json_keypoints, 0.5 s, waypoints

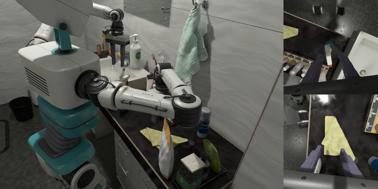R 333 -321 162, -1 0 -100, 95 -32 0, 56. L 402 34 326, -1 0 -100, -19 98 0, 48. Base. Camera -342 -742 778, 67 53 -52, 64 -77 3
{"right": {"points": [333.3, -320.4, 282.1, 296.5, -308.3, 162.3, 368.8, -332.9, 161.9]}, "left": {"points": [402.5, 34.0, 446.2, 395.2, 66.9, 326.1, 408.3, 0.4, 326.2]}, "base": [0.0, 0.0, 0.000]}

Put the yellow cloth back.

{"done": true}
